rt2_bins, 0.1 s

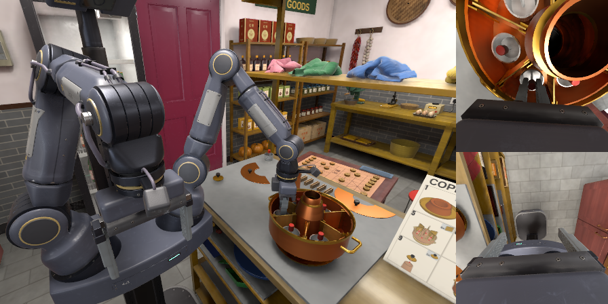R 375 -39 1172, 0 0 -100, 0 -100 0, 110. L 286 415 981, 0 0 -100, 72 -69 0, 15. Base. Camera 664 -105 1458, -73 56 -40, 61 79 -1

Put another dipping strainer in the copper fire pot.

0 128 128 128 128 128 128 0 128 128 128 128 128 126 186 128 128 128
